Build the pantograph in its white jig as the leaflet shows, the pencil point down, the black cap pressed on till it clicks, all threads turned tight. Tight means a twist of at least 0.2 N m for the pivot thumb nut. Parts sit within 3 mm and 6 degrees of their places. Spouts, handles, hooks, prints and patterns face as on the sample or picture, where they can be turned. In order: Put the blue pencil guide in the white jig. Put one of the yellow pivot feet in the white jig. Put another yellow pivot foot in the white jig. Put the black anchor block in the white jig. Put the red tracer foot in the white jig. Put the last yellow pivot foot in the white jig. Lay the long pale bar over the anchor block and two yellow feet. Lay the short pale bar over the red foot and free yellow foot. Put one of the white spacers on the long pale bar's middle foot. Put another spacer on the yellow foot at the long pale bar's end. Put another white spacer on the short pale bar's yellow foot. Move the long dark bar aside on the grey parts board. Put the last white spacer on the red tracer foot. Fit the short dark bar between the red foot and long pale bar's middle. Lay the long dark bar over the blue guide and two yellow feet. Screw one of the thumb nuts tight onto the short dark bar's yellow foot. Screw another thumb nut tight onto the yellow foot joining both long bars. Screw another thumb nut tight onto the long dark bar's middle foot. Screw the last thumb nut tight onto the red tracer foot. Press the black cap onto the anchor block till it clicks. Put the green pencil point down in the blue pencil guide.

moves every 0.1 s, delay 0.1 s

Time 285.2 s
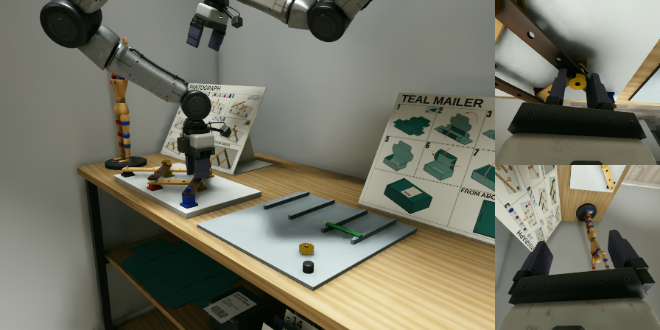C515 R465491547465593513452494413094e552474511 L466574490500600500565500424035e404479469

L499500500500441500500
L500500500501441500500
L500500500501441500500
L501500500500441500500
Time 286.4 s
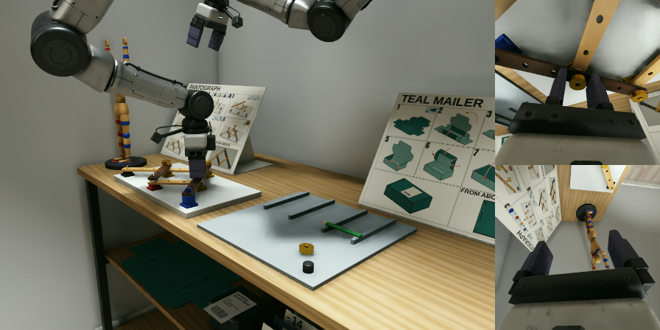C515 R465491547465593513452494413094e552474511 L466574490500600500482500598035e409494443

L500500500500441500500
L500500500500441500500
L501500500501441500500e523517471
L500500500500440501500
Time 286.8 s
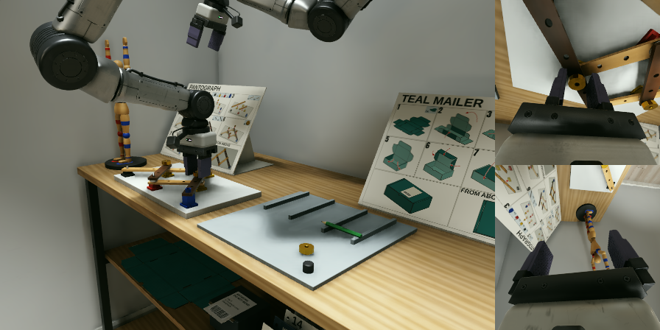C515 R465491547465593513452494413094e552474511 L466574491500600499412501548035e415500433

L500500499500440500500
L500500500500441500500
L500500500500441501500
L501500500500441501500
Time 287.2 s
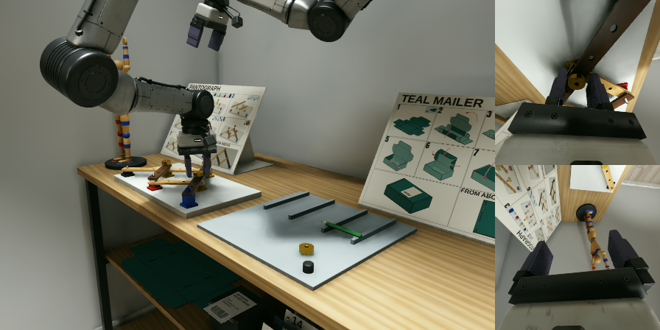C515 R465491547465593513452494413094e552474511 L466574490501600500408500462035e428507421

L501500500501441500500
L500500500501442500500
L500500500500450501500
L501500500500461501465e533505493
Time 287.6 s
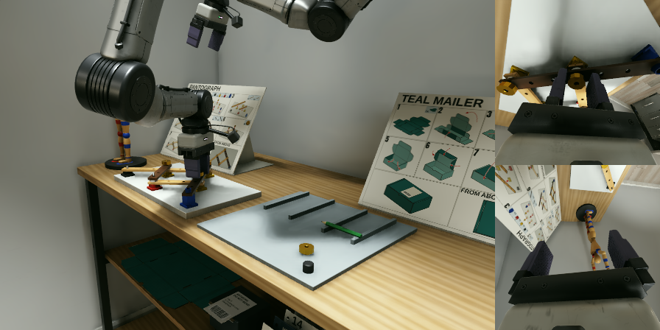C515 R465491547465593513452494413094e552474511 L466574490501600500471500404035e448513412

L500500501500478500500
hold
hold
hold
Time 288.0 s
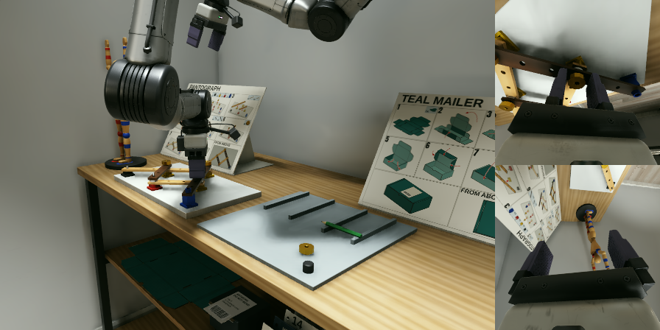C515 R465491547465593513452494413094e552474511 L466574490500600500508500400035e457515410

L501500500500500500500
hold
hold
hold
L501500500500516500500
